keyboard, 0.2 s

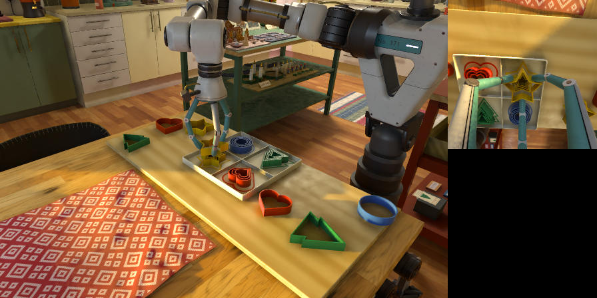R -32 435 767, 0 100 0, -29 0 96, 52, tips 0 -30 199, 26 16 199, -31 18 199. Base. Camera 503, 0 50 87, 100 -1 0

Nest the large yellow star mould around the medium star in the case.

> x15 thumb 0 -1 1 index 0 1 1
